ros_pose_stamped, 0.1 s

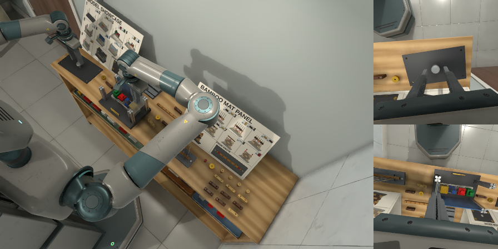R 519 -37 175, 0 0 -100, 17 98 0, 2. L 607 437 58, -1 0 -100, 10 100 0, 50. Base. Camera 73 -467 1141, 42 15 -89, 50 -86 9
right_pose: {position: {x: 0.5187, y: -0.0372, z: 0.1751}, orientation: {x: -0.087, y: -0.996, z: 0.002, w: 0.000}}
right_gripper: {position: 0.0017}
left_pose: {position: {x: 0.6068, y: 0.4365, z: 0.0584}, orientation: {x: -0.048, y: -0.999, z: 0.000, w: 0.003}}
left_gripper: {position: 0.0498}
base: {forward: 0.0000, left: 0.0000, turn_left: 0.000}

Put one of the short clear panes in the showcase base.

right_pose: {position: {x: 0.5190, y: -0.0378, z: 0.1355}, orientation: {x: -0.087, y: -0.996, z: 0.001, w: -0.001}}
right_gripper: {position: 0.0000}
left_pose: {position: {x: 0.6067, y: 0.4365, z: 0.0584}, orientation: {x: -0.048, y: -0.999, z: -0.001, w: 0.003}}
base: {forward: -0.0001, left: 0.0000, turn_left: 0.000}
